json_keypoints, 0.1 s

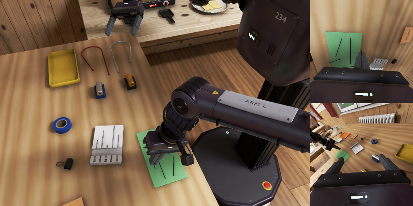R 493 -326 231, 59 68 -43, 63 -73 -27, 110. L 542 125 61, 34 -7 -94, 94 -5 34, 0. Camera 669 459 709, -25 -63 -74, -93 38 -1
{"right": {"points": [422.4, -407.8, 283.2, 452.4, -279.2, 249.0, 534.4, -373.6, 213.3]}, "left": {"points": [501.2, 133.2, 174.0, 551.7, 124.6, 65.0, 532.5, 125.7, 58.0]}}

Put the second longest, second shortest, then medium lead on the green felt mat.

{"right": {"points": [422.2, -407.6, 283.4, 452.4, -279.0, 249.0, 534.4, -373.4, 213.5]}, "left": {"points": [502.3, 134.4, 173.9, 551.2, 125.3, 64.2, 532.3, 126.4, 57.6]}}
